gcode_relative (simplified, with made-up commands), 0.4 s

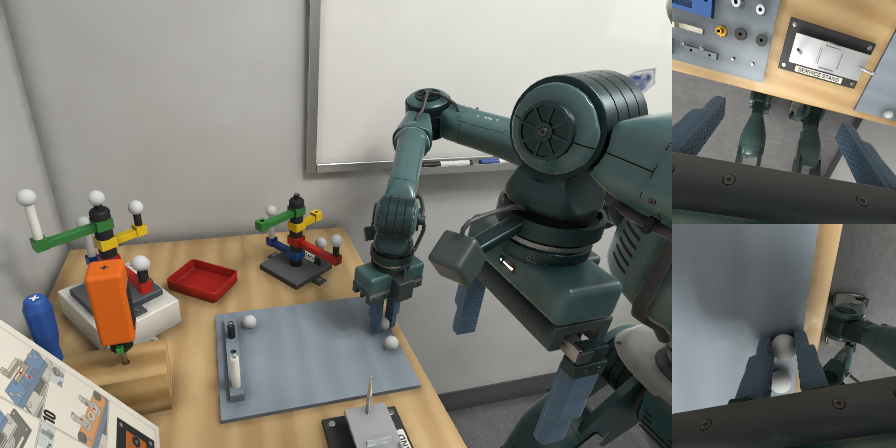R 359 -264 26, 0 -1 -100, -96 -27 0, 22. L 414 78 271, 0 0 -100, 0 -100 0, 110. Base. Camera 645 306 555, -28 -84 -47, -96 29 5

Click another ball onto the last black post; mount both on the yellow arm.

T1 G91 G1 X49.2 Y-4.9 Z30.5 A0.0 B0.0 C-6.9 S0.0
